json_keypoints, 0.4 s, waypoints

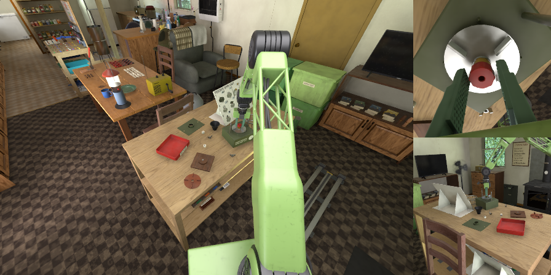R 930 -186 119, 0 0 -100, -24 -97 0, 36. Base. Head -8 43. Camera 22 183 892, 72 -10 -68, -14 -99 0
{"arm": {"points": [930.2, -185.8, 239.2, 936.8, -158.5, 119.2, 923.2, -212.9, 119.2]}, "base": [0.0, 0.0, 0.000], "head": [-0.140, 0.752]}

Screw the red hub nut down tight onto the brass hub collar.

{"arm": {"points": [930.4, -185.8, 238.8, 931.6, -157.7, 118.9, 928.7, -213.7, 118.8]}, "head": [-0.142, 0.751]}
